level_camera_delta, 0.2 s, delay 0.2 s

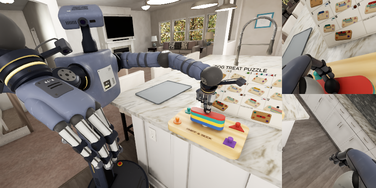R -115 177 194, 0 100 0, 94 0 -34, 96, tips 15 -12 123, 21 106 124, 4 106 125, -13 107 122, -28 104 102. L 293 358 575, 0 100 0, -32 0 -95, 29, tips 15 -24 124, 24 -69 125, 7 -69 126, -10 -40 66, -21 -39 60. Base. Camera 1409, -4 40 92, 100 9 0

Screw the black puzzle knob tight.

R501500501 L500500501500554500481t501486497i499507499m499508498r500500495l501500496 B500500500
